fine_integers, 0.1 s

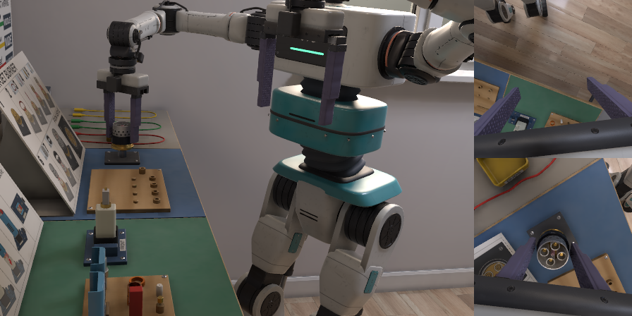R 411 -368 917, 0 0 -100, -35 94 0, 66. L 439 221 1125, 0 0 -100, 0 100 0, 128. Base. Camera 1123 788 1323, -67 -68 -32, -73 68 8
41071,-36832,91747,5608,-30887,-17,6619,43935,22066,112477,35,-31414,10,12800,0,0,0

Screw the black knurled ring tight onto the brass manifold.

41049,-36855,91747,5655,-30878,-16,2749,43912,22083,112459,32,-31414,9,12800,0,2,0
